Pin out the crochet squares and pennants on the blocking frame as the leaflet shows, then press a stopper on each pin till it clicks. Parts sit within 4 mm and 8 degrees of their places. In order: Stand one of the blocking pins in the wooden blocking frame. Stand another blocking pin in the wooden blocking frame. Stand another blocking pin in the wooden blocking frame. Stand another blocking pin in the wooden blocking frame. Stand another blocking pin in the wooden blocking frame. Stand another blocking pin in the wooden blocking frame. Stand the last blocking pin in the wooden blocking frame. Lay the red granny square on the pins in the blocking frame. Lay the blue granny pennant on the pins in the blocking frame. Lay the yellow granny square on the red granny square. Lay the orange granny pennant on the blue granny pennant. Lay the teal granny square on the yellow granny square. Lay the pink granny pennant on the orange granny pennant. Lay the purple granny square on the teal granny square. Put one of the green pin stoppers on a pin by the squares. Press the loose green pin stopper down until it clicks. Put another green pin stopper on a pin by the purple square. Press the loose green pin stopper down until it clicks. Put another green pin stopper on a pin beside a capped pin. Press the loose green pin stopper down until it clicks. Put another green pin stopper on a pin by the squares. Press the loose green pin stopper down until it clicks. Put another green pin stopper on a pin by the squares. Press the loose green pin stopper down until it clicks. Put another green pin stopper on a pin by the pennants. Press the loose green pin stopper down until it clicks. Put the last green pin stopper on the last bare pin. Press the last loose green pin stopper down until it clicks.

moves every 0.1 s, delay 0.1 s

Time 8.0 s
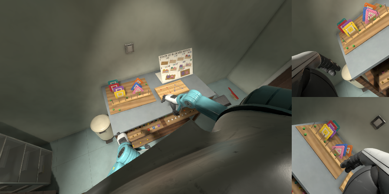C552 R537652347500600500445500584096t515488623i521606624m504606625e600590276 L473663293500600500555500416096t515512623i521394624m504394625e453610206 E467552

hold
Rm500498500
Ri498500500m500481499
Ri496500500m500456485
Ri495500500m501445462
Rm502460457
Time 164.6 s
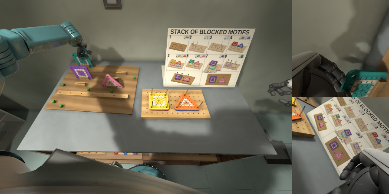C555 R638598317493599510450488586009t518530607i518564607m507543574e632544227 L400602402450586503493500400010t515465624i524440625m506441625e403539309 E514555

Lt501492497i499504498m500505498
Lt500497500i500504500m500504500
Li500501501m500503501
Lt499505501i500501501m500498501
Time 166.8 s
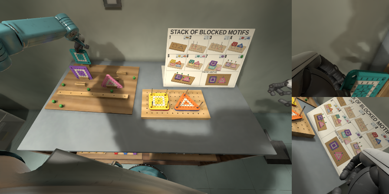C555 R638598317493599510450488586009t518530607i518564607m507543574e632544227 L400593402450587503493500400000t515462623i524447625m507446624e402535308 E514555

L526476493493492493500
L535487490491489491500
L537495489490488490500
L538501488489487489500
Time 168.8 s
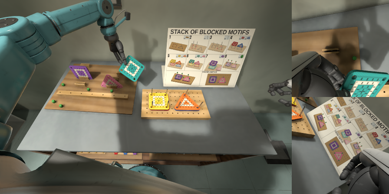C555 R638598317493599510450488586009t518530607i518564607m507543574e632544227 L476588361547563438536422449000t515462623i524448625m507446624e423536317 E514555

L532504463489488488500
L532503463489487488500t501485494i498508496m499507496
L532503462489487489500
L532504462489487489500
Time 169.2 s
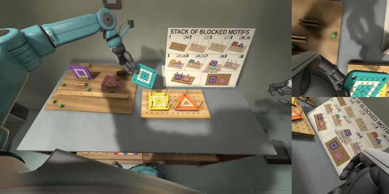C555 R638598316493599510450488586009t518530607i518564607m507543574e632544226 L491588345567543440530410469000t515462623i524447625m506446624e415541314 E514555

L532505463490487489500
L528509468491489490500
L522514475493492492500
L513519485496495495500
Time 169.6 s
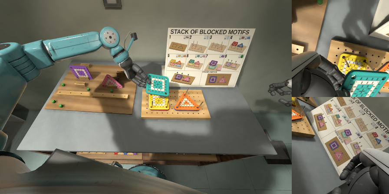C555 R638598316493599510450488586009t518530607i518564607m507543574e632544227 L504590331582525448521403486000t515462623i524447625m506446624e410548311 E514555

L505519494498498497500
L501513498
hold
hold
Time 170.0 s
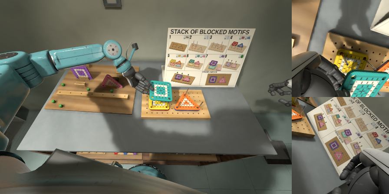C555 R638598316493599510450488586009t518530607i518564607m507543574e632544226 L506596328584520450517402490000t515462623i524447625m506446624e409553309 E514555

hold
L500502501500499502500e501496501
L500505501499499503500e503496502
L501505501499499503500
L501506500499499503500
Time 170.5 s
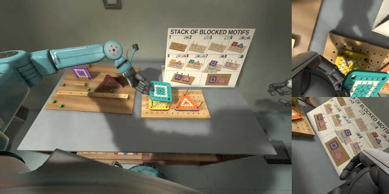C555 R638598317493599510450488586009t518530607i518564607m507543574e632544227 L506598328584522450520402490000t515462623i524447625m506446624e410552310 E514555

L500506500
L500507500
L500507500
L500506499
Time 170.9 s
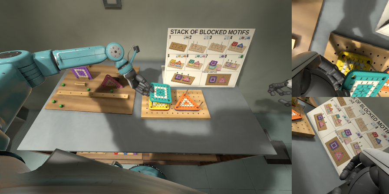C555 R638598317493599510450488586009t518530607i518564607m507543574e632544227 L507600328584524451522403491000t515462623i524447625m506446624e411553310 E514555

L500505499
L500504500
L500505500
L500506500
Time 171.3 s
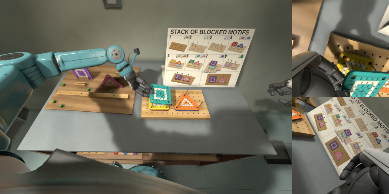C555 R638598317493599510450488586009t518530607i518564607m507543574e632544227 L507603328584524451522403491000t515462623i524447625m506446624e411554310 E514555

L500508500
L500508501
L501508500
L501507500
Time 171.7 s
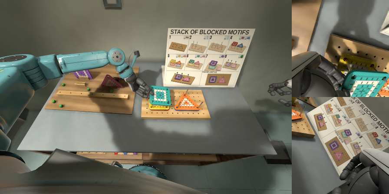C555 R638598317493599510450488586009t518530607i518564607m507543574e632544227 L507606328584524451522403491000t515462623i524447625m506446624e412555310 E514555

L501505500
hold
hold
hold
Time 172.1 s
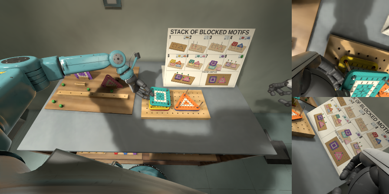C555 R638598317493599510450488586009t518530607i518564607m507543574e632544227 L507608328584524451522403491000t515462623i524447625m506446624e412556310 E514555

L500502499500500501500
L501504499501500502500
L501505499501500503500
L501505499501500503500
hold
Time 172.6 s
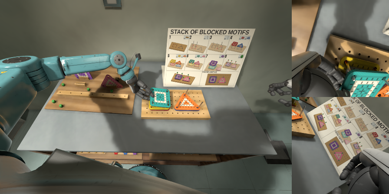C555 R638598317493599510450488586009t518530607i518564607m507543574e632544227 L507609328583526451525404490000t515462623i524447625m506446624e413556310 E514555

hold
hold
Lt501493498i499504499m500504498
Lt500499500i500501500m500501500
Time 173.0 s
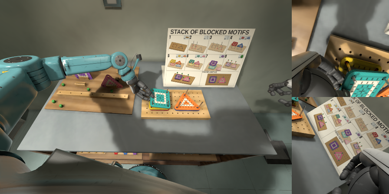C555 R638598317493599510450488586009t518530607i518564607m507543574e632544227 L507610328583528451526404490000t515462623i524447625m506446624e413556310 E514555

Lt500501500i500499500m500499500
Lt500501500i500499500m500498500
Lt500501500i500498500m500498500
Lt500502500i500497500m500497500
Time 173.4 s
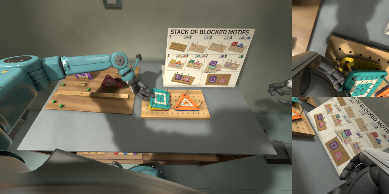C555 R638598317493599510450488586009t518530607i518564607m507543574e632544227 L507610328583528451526404490004t515464624i524445625m507445624e413556310 E514555

hold
hold
Lt500500499
hold
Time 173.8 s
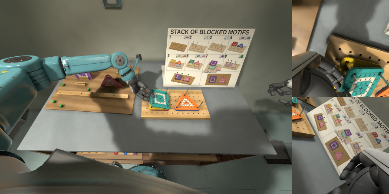C555 R638598317493599510450488586009t518530607i518564607m507543574e632544227 L507610328583528451526404490008t515465623i524443625m507442624e413556310 E514555

Lt500499500
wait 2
L494500503t500505500i500494500m500494500
L488499507t500506501i500493500m500494501
L486495508i500494500m500494501
L488488507t500503501
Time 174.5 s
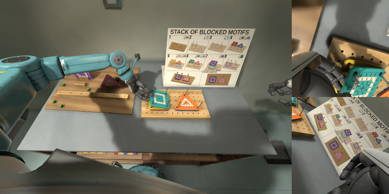C555 R638598317493599510450488586009t518530607i518564607m507543574e632544227 L505610329583528451526404490016t515468624i524438625m507438624e412556310 E514555

L492474505
L494463504502501500500i500499500e491480501
L487467506508503500500
L478478509513505500500
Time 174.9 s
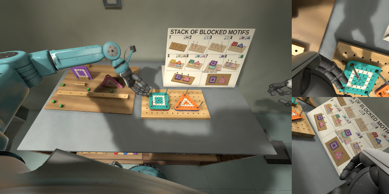C555 R638598317493599510450488586009t518530607i518564607m507543574e632544227 L501600331583528451526404488022t514471625i524435625m507435625e409551310 E514555

L473488511516506500500
L473494511518506500500
L473496511518506500500
L473495511518507500500
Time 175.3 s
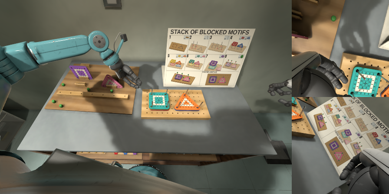C555 R638598317493599510450488586009t518530607i518564607m507543574e632544227 L491594336579539453524409465022t514472625i524435625m507435625e400546306 E514555

L472495511518507500500
L472496511517506500500
L472497510517506500500
L473496510518506500500
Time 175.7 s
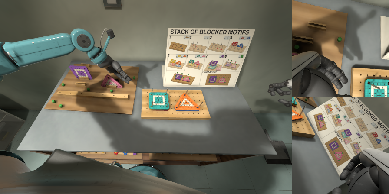C555 R638598317493599510450488586009t518530607i518564607m507543574e632544227 L479593341575551457520422441022t515472625i524435625m507435625e391544299 E514555

L473496510518506500500
L472497511517506500500
L472497511517506500500
L472496510518506500500
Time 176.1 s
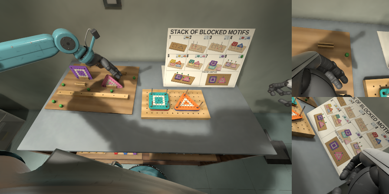C555 R638598317493599510450488586009t518530607i518564607m507543574e632544227 L467591346571561465514440421022t515472625i524435625m507435625e383542291 E514555

L472496510518506500500
L472497510518506500500
L473497510517506500500
L473496510517506500500
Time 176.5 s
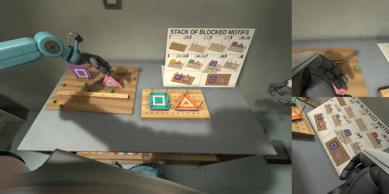C555 R638598317493599510450488586009t518530607i518564607m507543574e632544227 L455590350568569477506463407022t515472625i524435625m507435625e377541282 E514555

L472497510518506500500
L472501510518506499500
L476513509515506499500
L481526507512504500500
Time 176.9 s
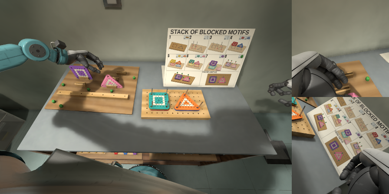C555 R638598317493599510450488586009t518530607i518564607m507543574e632544227 L443589355567573489497488401022t515472625i524435625m507435625e373539275 E514555

L489529504508502500500
L495523502
L499513500
L500505500500500501500
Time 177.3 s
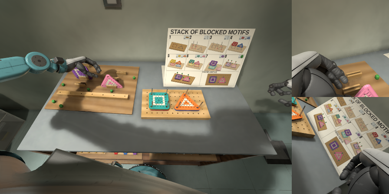C555 R638598317493599510450488586009t518530607i518564607m507543574e632544227 L438600357567574495493500400022t515471625i524435625m507435625e373541275 E514555

hold
hold
hold
hold
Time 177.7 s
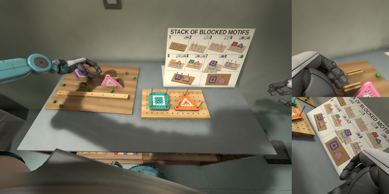C555 R638598317493599510450488586009t518530607i518564607m507543574e632544227 L438601357567574495493500400022t515471625i524435625m507435625e373542275 E514555

L505505499
L509511499
L513515499
L513515499t501496500i500502500m500503500e505504509
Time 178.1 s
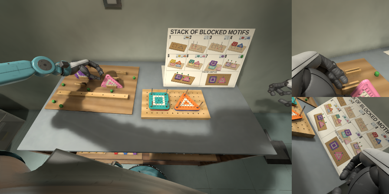C555 R638598317493599510450488586009t518530607i518564607m507543574e632544227 L440604357567575495493500400022t515471625i524435625m507435625e373542276 E514555

L512513499t501494500i500504500m500505500
L510510499i500504500m500505500
L505507499i500504500m500504500
Lt500497499i500501500m500501500
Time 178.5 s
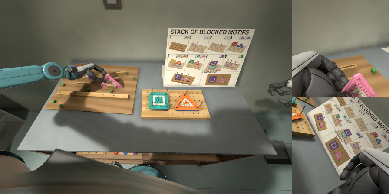C555 R638598317493599510450488586009t518530607i518564607m507543574e632544227 L445609357567574495493500400012t515466625i524438625m507440625e375544279 E514555

Lt500491497i499503499m500504498
Lt500497500i500504500m500503500
Lt500498501m500504501
Lt500505501i500503501m500503501
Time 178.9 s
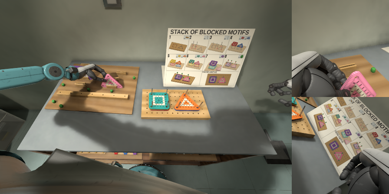C555 R638598317493599510450488586009t518530607i518564607m507543574e632544227 L445609357567574495493500400004t515462624i524442625m507443625e376545279 E514555

Li500504500m500505500
Li500505500m500500499
Lt500497499i500502499m500501499
Lt501489497i499503498m499504498
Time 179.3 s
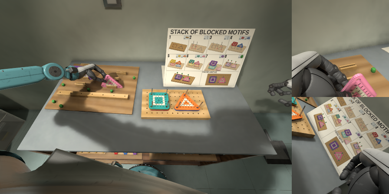C555 R638598317493599510450488586009t518530607i518564607m507543574e632544227 L445609357567575495493500400005t515466624i524447626m507446625e376545279 E514555

Lt501482494i498506497m499508497
Lt502481494i498508497m499509496
Lt502483494
Li498509496m499509495
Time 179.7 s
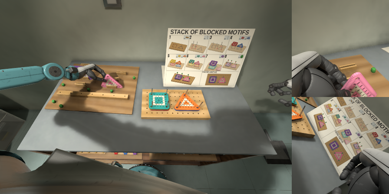C555 R638598317493599510450488586009t518530607i518564607m507543574e632544227 L445609357567575495493500400000t515462624i523447625m506447625e376545279 E514555

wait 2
L500490500
L500480500
L500471500
L501466500499500500500
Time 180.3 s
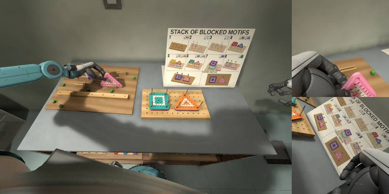C555 R638598317493599510450488586009t518530607i518564607m507543574e632544227 L445605357567575495493500400000t515462624i523447625m506447625e375543278 E514555

L507459499497500500500
L515457497494500500500
L529470494488499501500
L542487491483499502500
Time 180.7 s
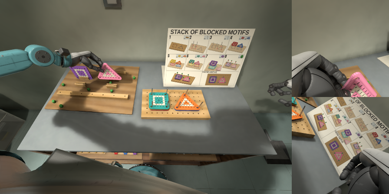C555 R638598317493599510450488586009t518530607i518564607m507543574e632544227 L448589356566574492493496400000t515462624i523447625m506447625e374539277 E514555

L548498490481498502500e520502533
L548501490481498502500e524501535
L547502490481498502500e528501536
L548503489481498503500
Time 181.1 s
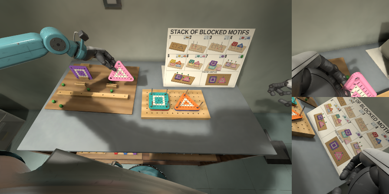C555 R638598317493599510450488586009t518530607i518564607m507543574e632544227 L466586351565572475496470405000t515462624i523447625m506447625e381540289 E514555

L548503489481498503500t501483494i498508497
L548502490481498502500
L548502489481498502500
L548502489481498502500
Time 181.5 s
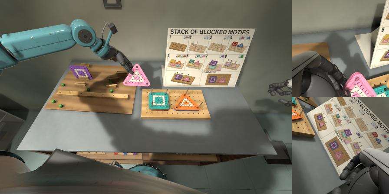C555 R638598317493599510450488586009t518530607i518564607m507543574e632544227 L487587346563565457500444417000t515461624i523446625m506447625e396541304 E514555

L547502489481498502500e544500524
L547503489481498502500
L547503489482498503500
L548504488482498503500
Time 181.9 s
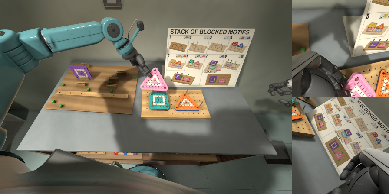C555 R638598317493599510450488586009t518530607i518564607m507543574e632544226 L507587341563552442505423436000t515461624i523446625m506447625e415541314 E514555

L548503488481497502500
L547503488481497502500
L547503489482498502500
L546505489482498502500e557506497
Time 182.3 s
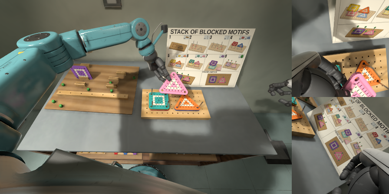C555 R638598316493599510450488586009t518530607i518564607m507543574e632544226 L527588335563537432510409460000t515461624i523446625m506447625e437545318 E514555

L540509490484498501500
L530514492488498501500
L517519496493498501500t500484493
L508519499
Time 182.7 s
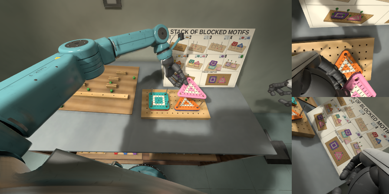C555 R638598317493599510450488586009t518530607i518564607m507543574e632544227 L544591331564522426513402482000t515461624i523446625m506447625e459549316 E514555

L502512500
hold
hold
hold
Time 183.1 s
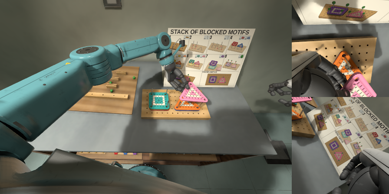C555 R638598317493599510450488586009t518530607i518564607m507543574e632544227 L546596330565520426513402485000t515462624i523447625m506447625e463552314 E514555

L500503501501500500500
L500506502502501500500
L501507502503501500500
L501506501
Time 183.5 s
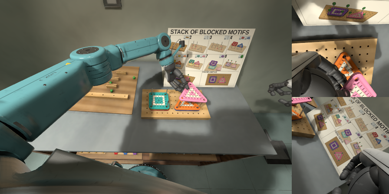C555 R638598317493599510450488586009t518530607i518564607m507543574e632544227 L546597330564521426513402483000t515462624i523447625m506447625e463552314 E514555

L500507500501500500500
L500508500
L500512500
L500514500
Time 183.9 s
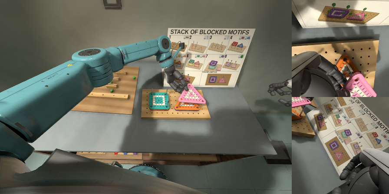C555 R638598317493599510450488586009t518530607i518564607m507543574e632544227 L546600331564523427513403481000t515462624i523447625m506447625e464553313 E514555

L500512500
L500508500
L500507500
L500506501
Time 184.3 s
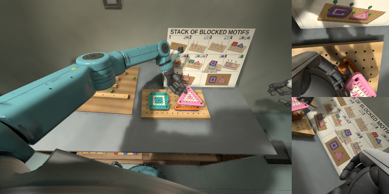C555 R638598317493599510450488586009t518530607i518564607m507543574e632544227 L546605331564523426513403481000t515462624i523447625m506447625e465555312 E514555

L500504500
L500501500
hold
hold
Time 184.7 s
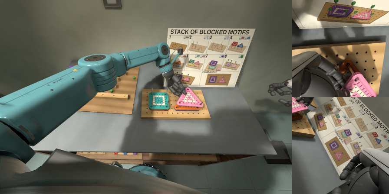C555 R638598317493599510450488586009t518530607i518564607m507543574e632544227 L546607331564523427513403481000t515462624i523447625m506447625e466556312 E514555

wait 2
L500504500501500501500
L501507499503500502500
L501508498503500502500
L501507499503500502500
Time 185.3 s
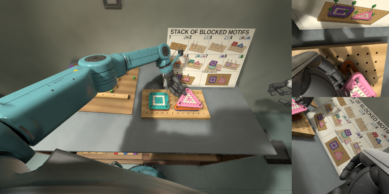C555 R638598317493599510450488586009t518530607i518564607m507543574e632544227 L546609331564526427515403479000t515462624i523447625m506447625e466556312 E514555

L500505500
hold
L500500500
hold
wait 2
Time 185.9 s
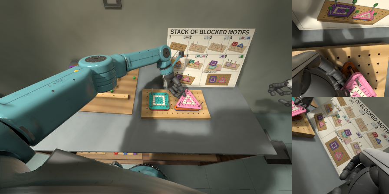C555 R638598317493599510450488586009t518530607i518564607m507543574e632544227 L546611331563528428516404477000t515462624i523447625m506447625e466557311 E514555

Lt500492497i499504498m500505497
Lt500501500i500501500m500501500
Li500499500m500499500
Lt500501500i500498500m500498500
Lt500501500i500497500m500497500
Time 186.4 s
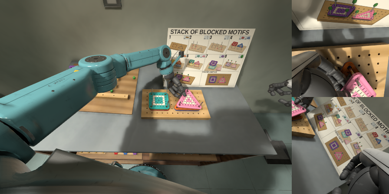C555 R638598317493599510450488586009t518530607i518564607m507543574e632544227 L546610331563528428516404477003t515464624i523446625m506446625e466557311 E514555

Lt500502500i500497500m500497500
Lt500503500i500497500m500497500
Lt500501500
Li500497500m500498500
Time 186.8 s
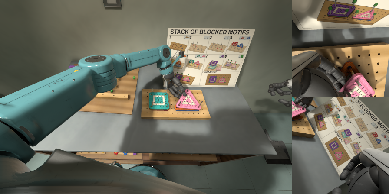C555 R638598317493599510450488586009t518530607i518564607m507543574e632544227 L546610331563528428516404477008t515466624i523443625m506443625e466557311 E514555

Li500498500m500498500
hold
hold
hold
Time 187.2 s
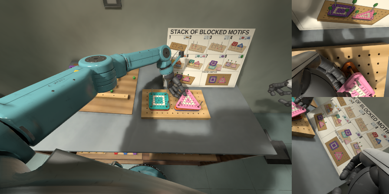C555 R638598317493599510450488586009t518530607i518564607m507543574e632544227 L546610331563528428516404477011t515466624i523440625m506440625e466557311 E514555

L495500505t500502500i500499500m500498500
L491499510t500505500i500495500m500495500
L489494512
L491486511i501496500
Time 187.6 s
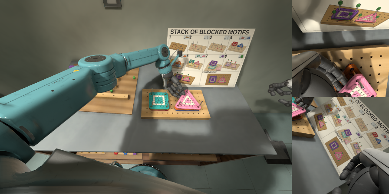C555 R638598317493599510450488586009t518530607i518564607m507543574e632544227 L544610333563528428516404477015t515468624i523438625m506438625e466556312 E514555

L494471508
L495458504t501501500e485476511
L485455505503502502500
L471462508507505505500
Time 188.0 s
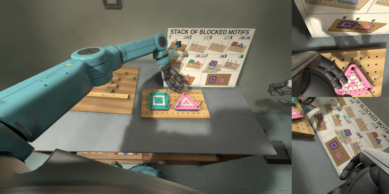C555 R638598317493599510450488586009t518530607i518564607m507543574e632544227 L541599336563528428516404477021t515471624i524435625m506435625e462550315 E514555

L458477512511508506500
L451489515513510507500
L447495515513510508500
L447496515513510508500e465484502
